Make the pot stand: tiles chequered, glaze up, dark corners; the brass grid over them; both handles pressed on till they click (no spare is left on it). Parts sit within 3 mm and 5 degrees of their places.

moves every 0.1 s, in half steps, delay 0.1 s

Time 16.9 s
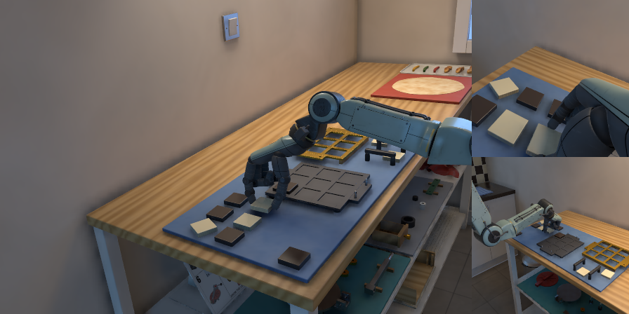C523 R504627487481595474417499556026t520525649i520587650m508553580r487549572e612583439

R561456520515500501500
R579468527518500500500m500501499r500501498
R587484527518500500500
R583496528518500500500
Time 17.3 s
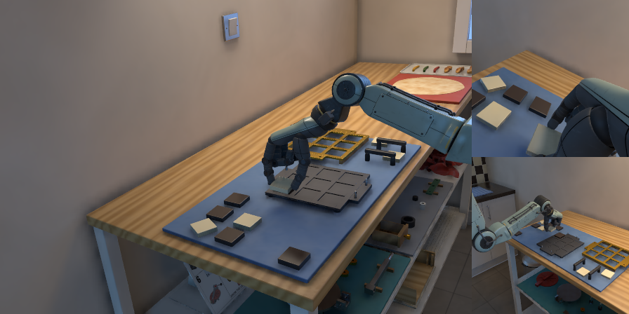C523 R518619492480597486417491555027t520525649i520587650m508553578r487550569e620585434

R564508522514502499500
R542514514510502500500
R520510508506500499500
hold
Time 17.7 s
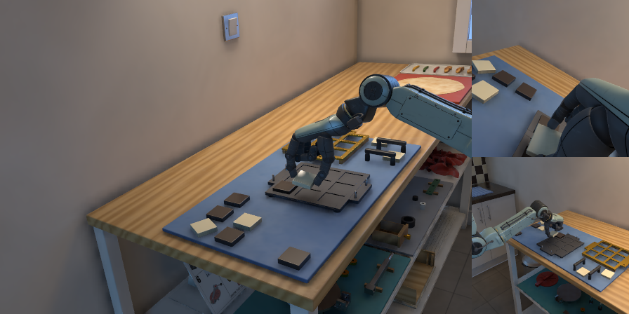C523 R531620497480598495418486555027t520525649i520587650m508554578r487551569e629587428

hold
hold
R500510498500502500500
R502522498500502502500
